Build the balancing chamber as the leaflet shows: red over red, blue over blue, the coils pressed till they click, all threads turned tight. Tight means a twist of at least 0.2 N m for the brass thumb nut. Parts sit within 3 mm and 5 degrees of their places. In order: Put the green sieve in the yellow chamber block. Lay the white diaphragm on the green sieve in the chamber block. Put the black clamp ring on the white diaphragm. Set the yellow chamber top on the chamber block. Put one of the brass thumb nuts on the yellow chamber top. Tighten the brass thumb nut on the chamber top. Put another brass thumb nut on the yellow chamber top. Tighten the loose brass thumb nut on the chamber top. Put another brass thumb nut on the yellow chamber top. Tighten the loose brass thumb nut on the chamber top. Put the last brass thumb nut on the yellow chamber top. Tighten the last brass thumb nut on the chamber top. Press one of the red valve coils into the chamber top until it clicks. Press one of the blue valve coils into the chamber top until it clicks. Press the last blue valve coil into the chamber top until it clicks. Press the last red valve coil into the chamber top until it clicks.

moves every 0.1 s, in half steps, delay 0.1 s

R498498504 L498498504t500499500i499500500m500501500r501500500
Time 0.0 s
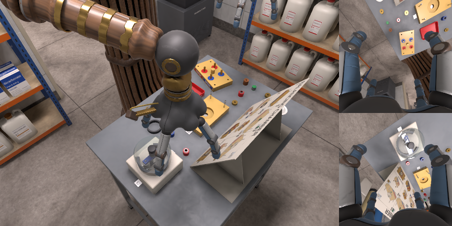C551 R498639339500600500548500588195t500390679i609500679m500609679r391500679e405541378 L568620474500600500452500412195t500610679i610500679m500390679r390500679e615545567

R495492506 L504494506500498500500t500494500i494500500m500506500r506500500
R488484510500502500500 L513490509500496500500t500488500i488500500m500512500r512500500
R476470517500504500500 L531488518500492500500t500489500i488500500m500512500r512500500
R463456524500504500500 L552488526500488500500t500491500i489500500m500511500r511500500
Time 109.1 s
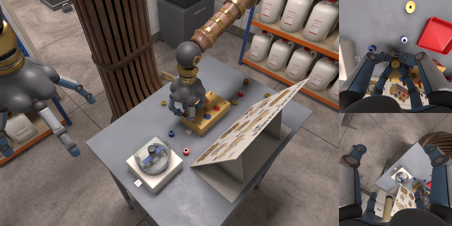C551 R421614336500600500572500569195t500390679i609500679m500609679r391500679e335542397 L508687401500600501477499597033t500526679i526500679m500473679r473500679e574578472

hold
L499504504m499500501
hold
L499502504r499499501
L501498504
L501498504m499499501r499499501
hold
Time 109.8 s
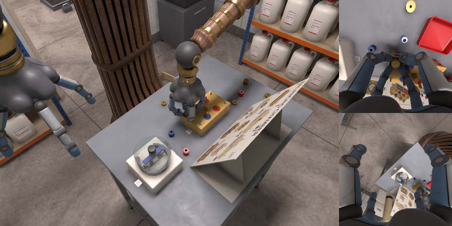C551 R421614336500600500572500569195t500390679i609500679m500609679r391500679e336542397 L508687401500600500478500597033t500526679i526500679m500474679r474500679e574578472

L499498504
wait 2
Lt500494500i494500500m500506500r506500500
hold
Lt500494499i494500499m500506499r506500499
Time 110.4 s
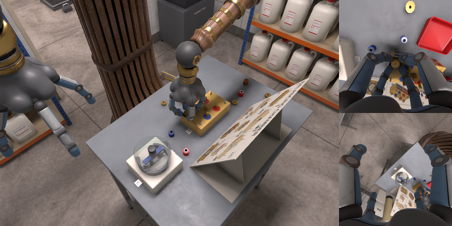C551 R421614336500600500572500569195t500390679i609500679m500609679r391500679e335542397 L508687401500600500478500597031t500525679i525500679m500474679r474500679e574578473

Lt500494499i494500499m500507499r507500499
Lt500495500i497500500m500501500
Lt500495497i492500496m500508496r508500496
Lt500483489i474500483m500526483r526500483
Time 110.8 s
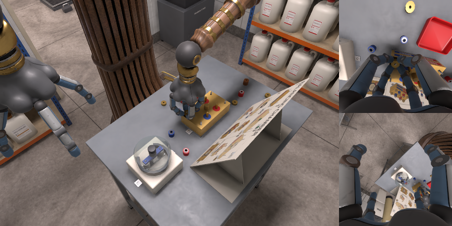C551 R421614336500600500572500569195t500390679i609500679m500609679r391500679e335542397 L508687401500600500478500597021t500519680i520500680m500479680r480499680e574578473

Lt500472479i459500468m500542468r540501468
L499498502500504500500t500469477i455500463m500546463r544501463
L499496502500510500500i456500464m500545464
L499496502498514499500m500544464
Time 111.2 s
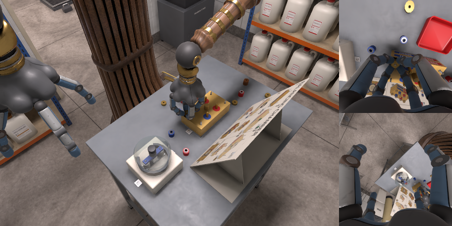C551 R421614336500600500572500569195t500390679i609500679m500609679r391500679e335542397 L508687401500600501480499598017t500517678i518500678m500481678r482500678e574578472

L499496502498514499500m501544464
L501496502500514500500r543499464
L501496502500516500500
L501496502500516500500
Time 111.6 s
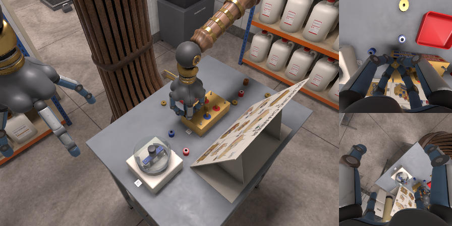C551 R420614336500600500572500569195t500390679i609500679m500609679r391500679e335542397 L508687401500600500491500600017t500517678i518498678m498481678r482501678e574578472

L501496502500516500500
L501496502500516500500i458504465m505544464r544497464
L501496502500516500500
L501496502500516500500m507544464r544495464
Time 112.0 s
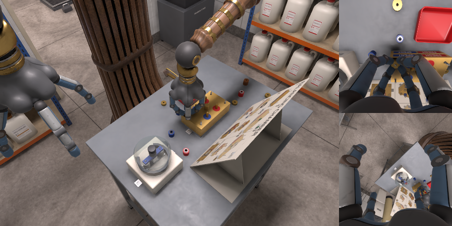C551 R420614336500600500572500569195t500390679i609500679m500609679r391500679e335542397 L507687401500600500503500600016t500517678i517497678m496481678r481503678e574578472

L501496502500518500500
L502496501500516500500i459507466m508544464r544493464
L502496501500510500500
L502496501498508499500i459509466m510544464r544492463
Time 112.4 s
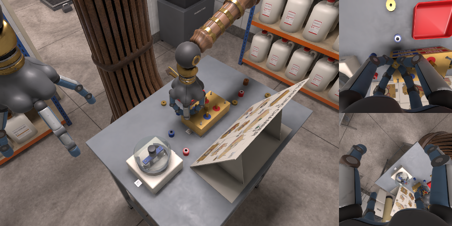C551 R421614336500600500572500569195t500390679i609500679m500609679r391500679e335542397 L507687401500600501513499599016t500517678i517496677m495481678r481503678e574578472

L502496501498508499500
L502496501500508500500t499470478i459509466r544491463
hold
L502496501500506500500t499470478i459510466m511544464r544490463
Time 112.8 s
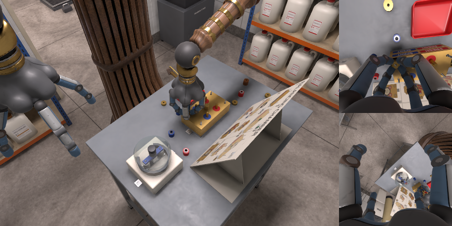C551 R421614336500600500572500569195t500390679i609500679m500609679r391500679e336542397 L507687401501600501517499598016t500517678i517497677m495481678r481503678e574578472

hold
hold
L501496502498508501500
L501496502499516502500t499470478i458511465m511544464r544489463
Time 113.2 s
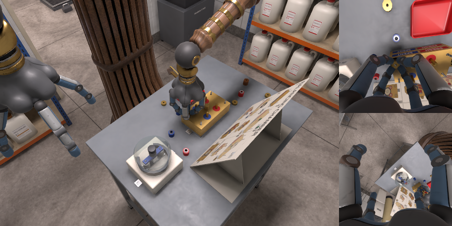C551 R421614336500600500572500569195t500390679i609500679m500609679r391500679e336542397 L507687401501600501519499598016t500517678i517497678m496481678r481502678e574578472

L502496501500518500500t499470479
L502496501500518500500t499470478m512544463
L501496502500518500500t499470478i458511465m512544464r544489463
L501496502500518500500t499470478
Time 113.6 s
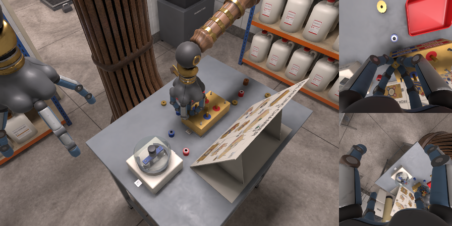C551 R421614336500600500572500569195t500390679i609500679m500609679r391500679e335542397 L508687401500600501530500595017t500517678i517498678m497481678r481502678e574578472

L499496502498520499500t498470478i458512465
L499496502498520499500t498470478r544488462
L502496501500518500500t498470478i458513465m513544463
L500496500500518500500t498470478
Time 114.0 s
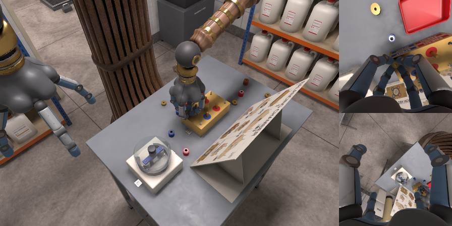C551 R421614336500600500572500569195t500390679i609500679m500609679r391500679e336542397 L508687401500600500541500591017t500517678i518498678m497481678r481502678e574577472

L499496502500520500500t498470478r544487462
L499496502500520500500t498470478
L499496502500520500500t498470478m513544463
L499496502500518500500t498470478i458514464
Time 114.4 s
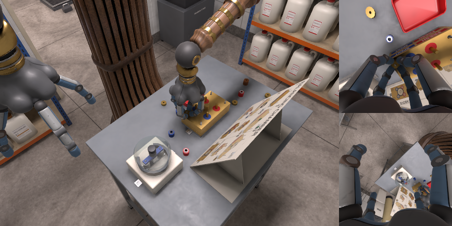C551 R421614336500600500572500569195t500390679i609500679m500609679r391500679e336542397 L508687401500600500552500586017t500517678i518498678m497481678r481502678e574577472

L499496502500514500500t498470478m514544463r544486462
Lt498470478
Lt498470478r544485462
Lt498470478i458515464m515544463
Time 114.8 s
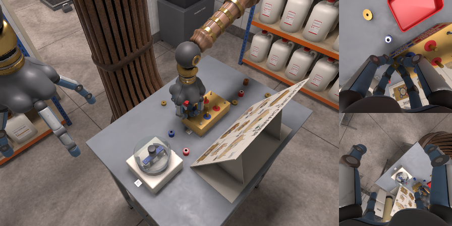C551 R421614336500600500572500569195t500390679i609500679m500609679r391500679e335542397 L508687401500600500556499583017t500517678i517498678m496481678r481502678e574577472

Lt498477485i464509473m509538472r538490471
Lt499492495i487504493m504513493r513496493
L499496502t500501500i500499500m499500500r500501500
Lt500501500i501500500m500499500r499500500
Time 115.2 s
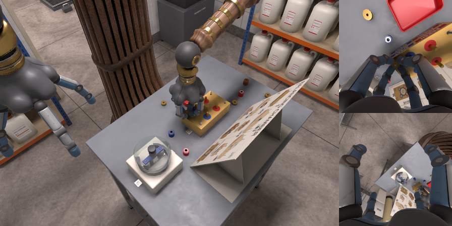C551 R421614336500600500572500569195t500390679i609500679m500609679r391500679e335542397 L508687401500600500556499583018t500518678i518498678m496481678r481502678e574577472

Lt500501500i501500500m501498500r499499500
Lt500501499i502501499m501498499r498498499
Lt500505499i506501499m502494499r495498499
Lt500507499i508502499m502494500r493498499
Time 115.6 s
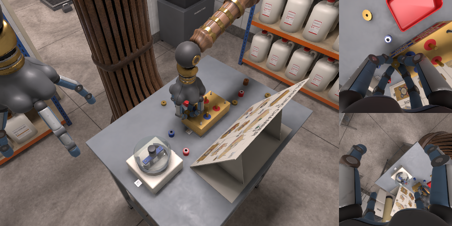C551 R421614336500600500572500569195t500390679i609500679m500609679r391500679e335542397 L508687401500600500558499582024t500522678i521497678m496478678r478502679e574577472

Lt500506501i506502501m503495501r494498501
Lt500503501r497499501
hold
L501490502
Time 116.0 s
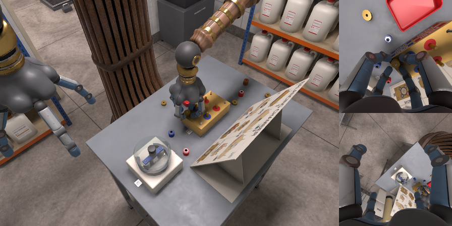C551 R421614336500600500572500569195t500390679i609500679m500609679r391500679e335542397 L508687401500600500558499581035t500528679i528499679m499473679r472500679e574577472

L499480504500496500500
L493464510500480500500
L484452520500462500500
L469458537498446499500
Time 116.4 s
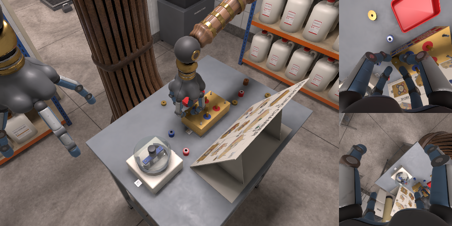C551 R421614336500600500572500569195t500390679i609500679m500609679r391500679e335542397 L507681402500600500549499587036t500528679i528499679m499473679r472500679e574574472

L454472552500436500500
L448482558500430500500
L446494560500430500500
L446502560501430502500
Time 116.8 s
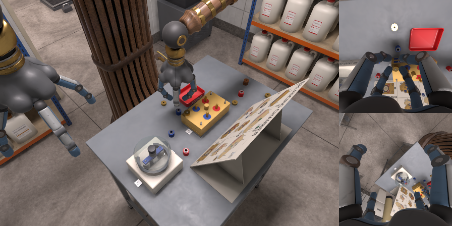C551 R420614336500600500572500569195t500390679i609500679m500609679r391500679e335542397 L497676413501600500501500600036t500528679i528499679m499473679r472500679e575569473

L450514559501430502500
Re504502495 L456534552500428500500e489536489
L460550547500428500500
L469558537500430500500
